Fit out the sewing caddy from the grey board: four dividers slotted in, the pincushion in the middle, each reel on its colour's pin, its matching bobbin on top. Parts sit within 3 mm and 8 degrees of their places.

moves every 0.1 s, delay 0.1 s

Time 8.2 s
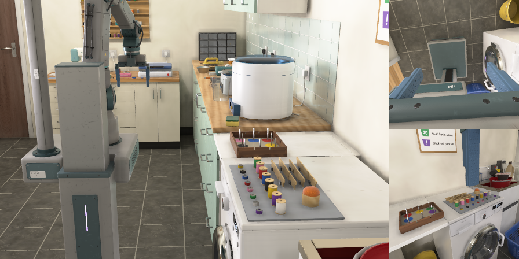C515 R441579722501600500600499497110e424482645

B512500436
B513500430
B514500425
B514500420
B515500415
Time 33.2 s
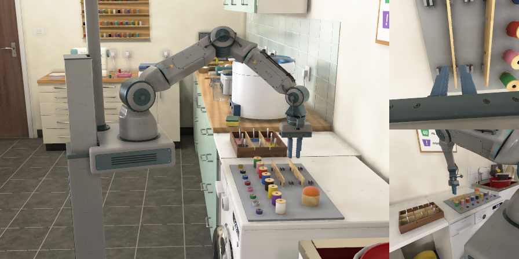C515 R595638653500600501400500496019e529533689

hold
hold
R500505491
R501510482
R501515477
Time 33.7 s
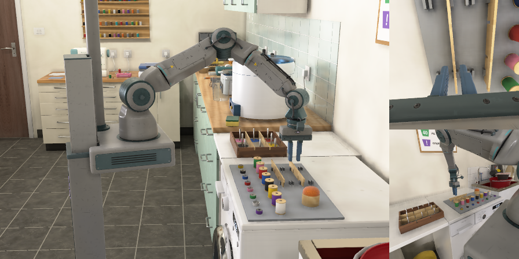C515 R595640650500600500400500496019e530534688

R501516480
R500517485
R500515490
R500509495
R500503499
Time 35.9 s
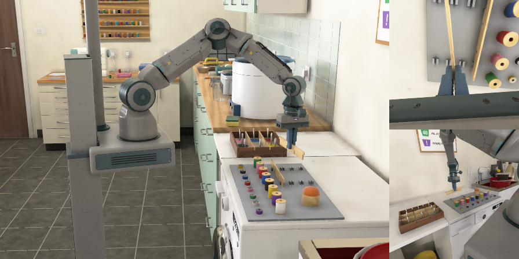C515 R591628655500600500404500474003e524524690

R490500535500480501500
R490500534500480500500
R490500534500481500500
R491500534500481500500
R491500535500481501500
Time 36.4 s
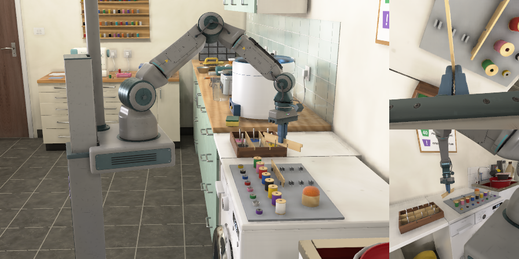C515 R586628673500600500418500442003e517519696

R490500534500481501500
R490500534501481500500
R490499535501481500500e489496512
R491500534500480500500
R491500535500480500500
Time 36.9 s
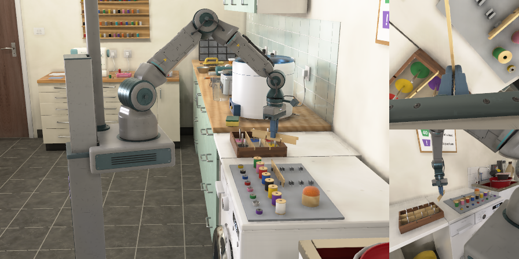C515 R582628691500600501443500418003e512516701

R490500534500481500500
R490499534500481500500
R491500535500481500500
R491501535500480500500
R491502534500480500500
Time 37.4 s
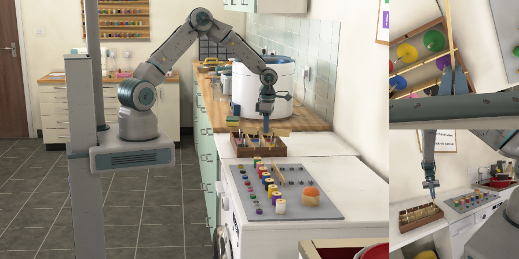C515 R577627709500600500475500403003e507515706

R491503532500482500500
R492507527500486500500
R494509520500491500500
R497506511
hold
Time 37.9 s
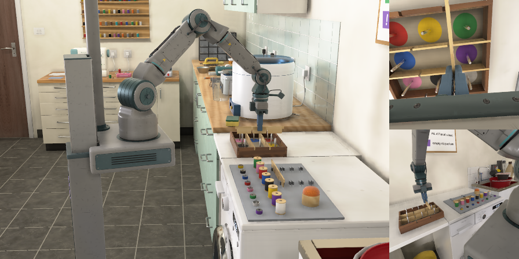C515 R572630724500600500503500400003e505516711

hold
hold
hold
R500508500
R501515500501499500500
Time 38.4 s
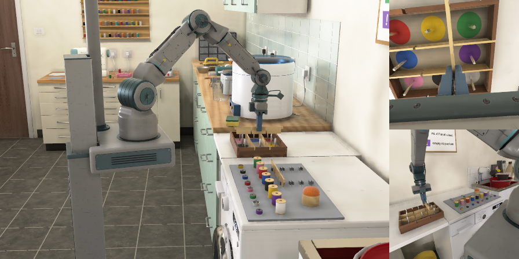C515 R572631725500600500503500400003e505516711

R501521500
R501521500
R500518500
R500515500
R500512500
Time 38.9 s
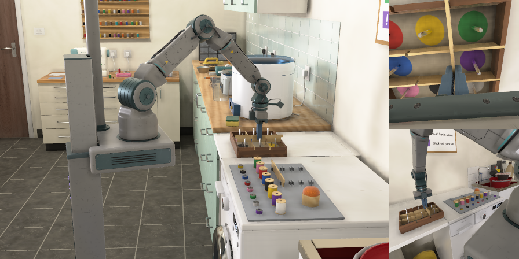C515 R572641725500600501504501400003e509521712

R499511500
hold
R501504500
hold
hold
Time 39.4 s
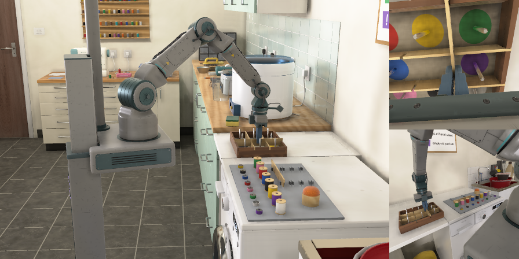C515 R572644725499600501504501400003e510524713

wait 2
R500503500
R500507500
R500510500
R500509500
R500505500
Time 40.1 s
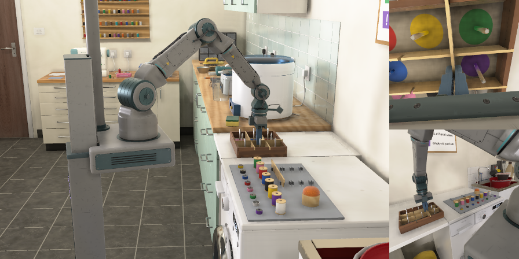C515 R572647725500600501504501400003e511525713

hold
hold
R500502500499500499512
hold
R500501500500500499500
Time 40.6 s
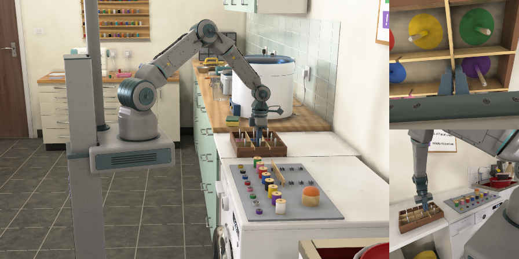C515 R572648725499600501504501400015e512526713

hold
hold
R500500500
hold
hold
R500490500e494495502
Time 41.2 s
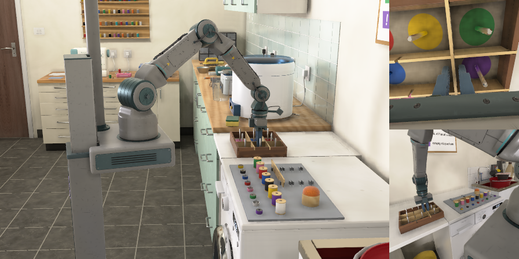C515 R572648725500600501504501400015e512526713

R500478499500501500500
R500467496500502500500
R501464491500504500500
R502470483500509500500
R501480476500515500504
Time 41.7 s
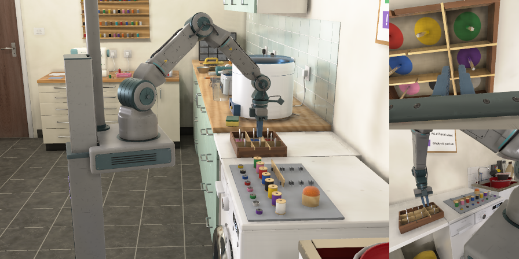C515 R573633722500600501497501400015e506517711

R502491471500519501500
R502496469500519501500
R502499468500519500500
R502499469500519500500
R502500468500519500500
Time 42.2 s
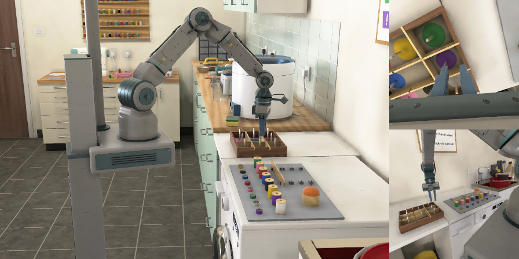C515 R574631708500600501467501405019e506515707

R503501468500519500500
R502500468500519500500
R502500469500519500500
R502500469499519500500e505502496
R502500468499519500500e505503496
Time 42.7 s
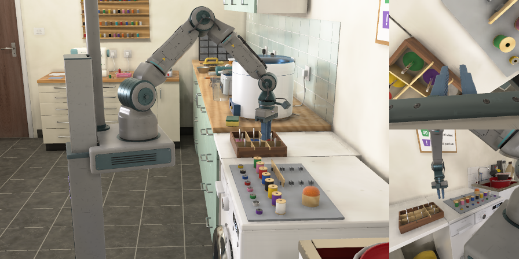C515 R575631691500600501437501422019e509514702

R502500468500519500500e506502494
R502500468500519500500
R502500468500519500500
R502500469500519500500
R502500469500519500500
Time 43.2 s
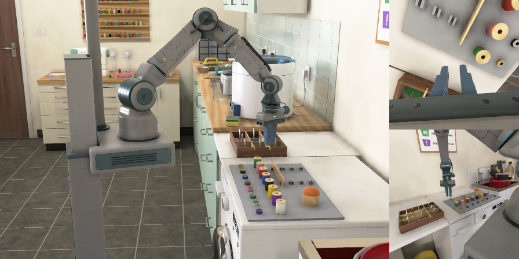C515 R576631675500600500415500448019e512515699

R502500468500519500500
R502502469500518500500
R502504469500519500500
R502509470500519500500
R502513474500518500500
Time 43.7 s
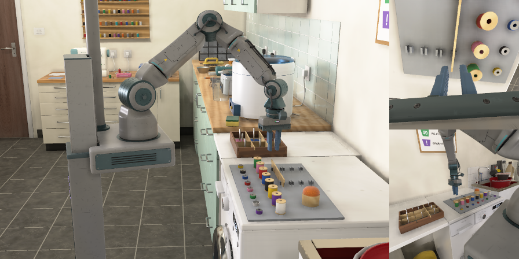C515 R577632659500600501402500480019e517517693

R502516481499513500500
R501516490499508500500
R500511496
R500504499
hold
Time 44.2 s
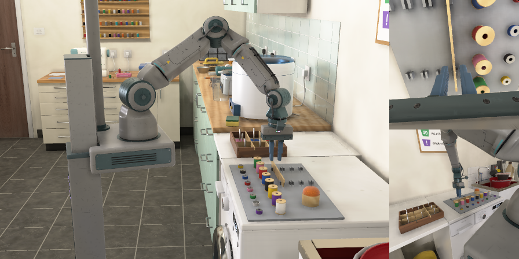C515 R578639652500600500400500496019e523523691

hold
R500503494
R500507488
R501511483
R501512482
R501513483
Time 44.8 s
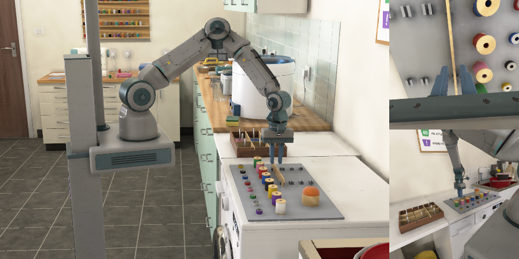C515 R578642648500600500400500496019e525525688

R500513486e509510492
R500512491e507509495
R500510495e505507497
R500507498e503504498
Re501502499
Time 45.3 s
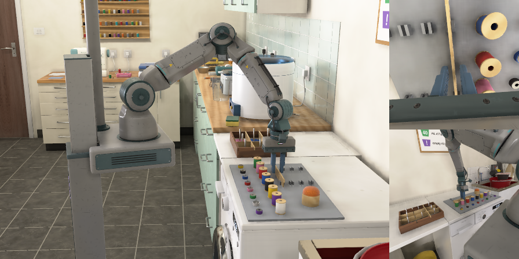C515 R578648641500600500400500496019e529529684

hold
R500499500500500500481
hold
hold
hold
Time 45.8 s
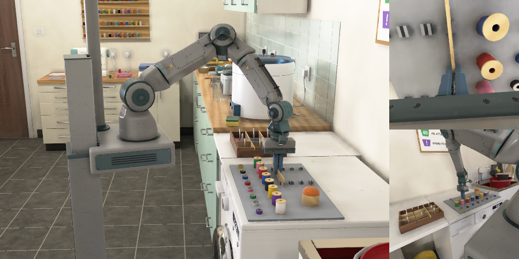C515 R578649641500600500400500496003e529530684

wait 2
R500489500
R500477501
R499463505
R498457511500499500500
R498462521500493500500
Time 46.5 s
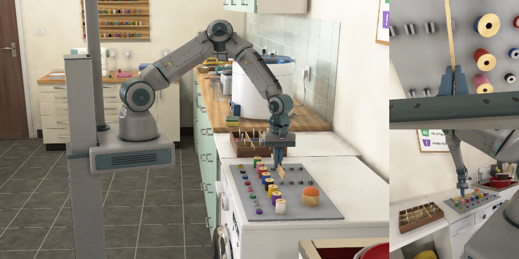C515 R578640642500600500400500496003e525525685

R498472531500487500500
R498485539500483500500e483487518
R498494542500481500500e486492518
R497499543500480500500e488495516
R497500543501480500500e488495515
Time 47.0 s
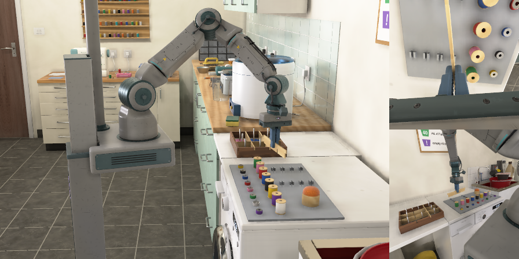C515 R577627658500600500404500474003e515515693

R497499543501481500500e488496514
R498500544500481500500e489497514
R498500544500481500500
R497500543500480500500
R497500543500480500500
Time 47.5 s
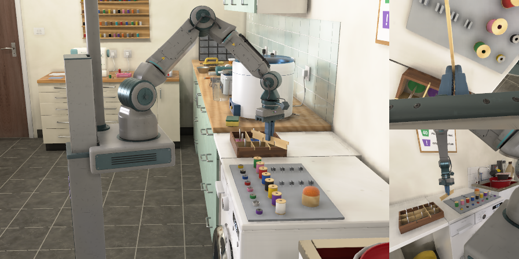C515 R576627681500600500418501442003e509513700

R498500544500481500500
R498500544500481500500
R497500543500480500500
R498499543500480500500
R498500543500481500500
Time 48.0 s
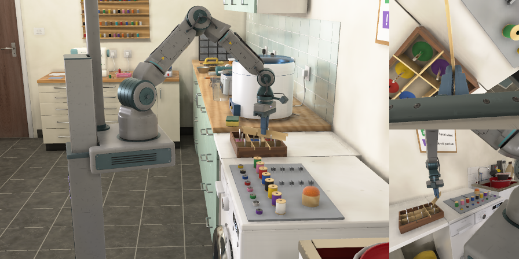C515 R574627703500600500444500417003e505513707

R498500543500481500500
R497500544500481500500e494507515
R497500544500481500500e495508515
R497501544500480500500e496509514
R498502543501480500500e498510513
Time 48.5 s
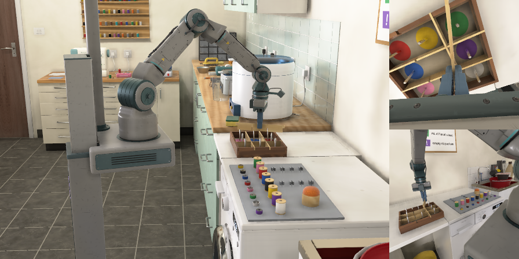C515 R573627726500600500475500403003e502516714

R498504541501481500500e499512513
R499507533500487500500e501511511
R498509523500492500500e502510509
R500506511e501506504
hold
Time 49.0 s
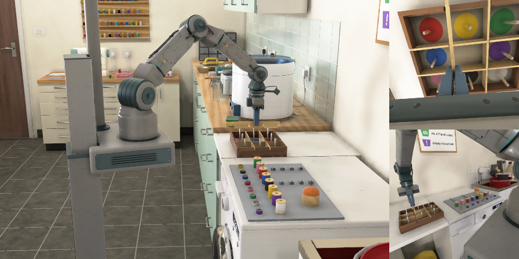C515 R572630745500600500503500400003e502522720

hold
hold
R499508499
R499515499
R499521499500499500500
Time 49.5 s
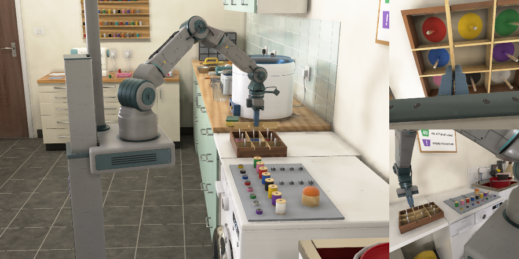C515 R571633745500600501503501400003e503524721

R500521500
R500519500
R501515500
R500512500
R500510500
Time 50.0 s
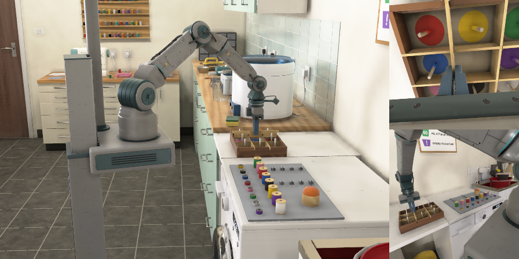C515 R571641745500600501504501400003e505528722

R500506500
hold
hold
hold
R500503499
R500507500
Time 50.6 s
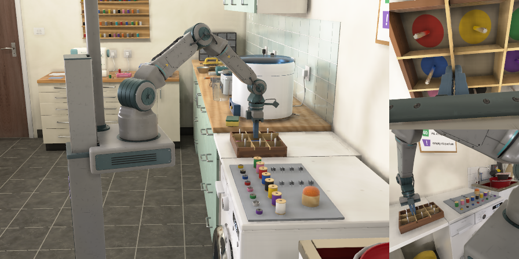C515 R571644745500600501504501400003e506530723

R500509500
R500508500
R500505500
hold
hold
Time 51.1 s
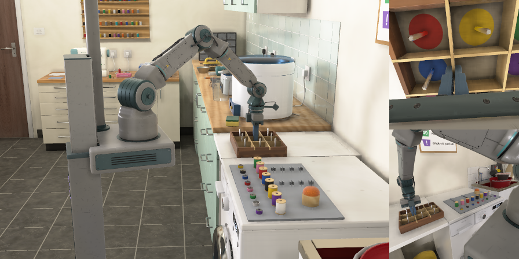C515 R571647745500600501504501400003e507532723

R500502500500501500512
hold
R500501500500500500500
hold
hold
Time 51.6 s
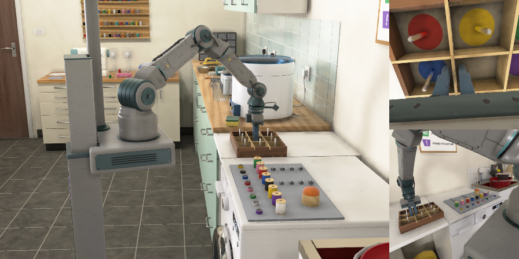C515 R571648745500600501503501400015e507532723

hold
R500489500
R500476498
R501463491
R502460481
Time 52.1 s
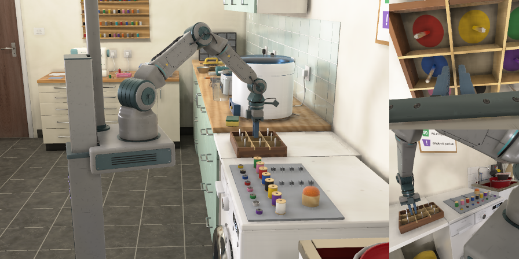C515 R572639744500600501504501400015e505526721

R505469465
R506484451500500500540
R507495444500500501540
R507499443500500501535e509490478
R508500442e510492478
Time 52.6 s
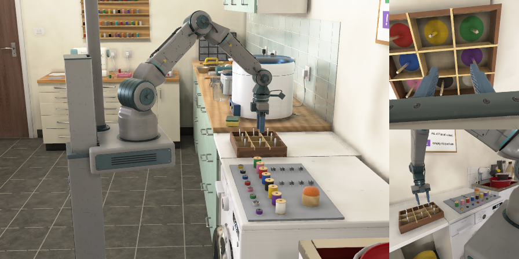C515 R574631723500600501504501400069e506517711

R508500442e511493475
R508500442
R507500442
R507500443
R507500442
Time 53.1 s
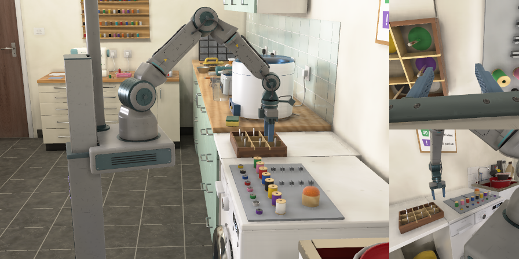C515 R579631693500600501504501400071e511514697

R508500442
R508500442
R508500443
R508500443
R508500443
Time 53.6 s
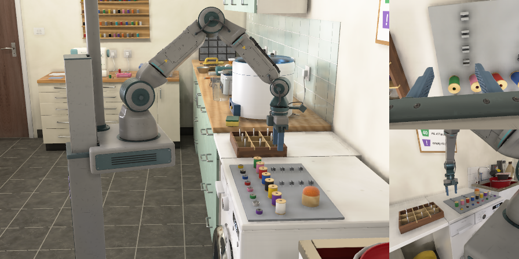C515 R583631663500600501504501400071e518514682

R508500442e512507474
R508500442e512509474
R508500443e511510471
R508500442
R507500442499501500500
